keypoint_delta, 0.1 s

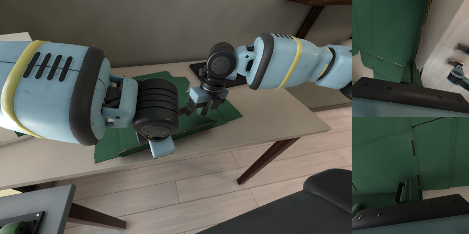R 87 366 327, -13 99 -5, 92 14 38, 0. L -55 346 213, -12 95 30, 33 32 -89, 2. Base. Head -17 48. Camera 395, 0 74 67, 100 0 0

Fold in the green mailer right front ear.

R528500523 L499501500502500503505503495 B500500500 E500499
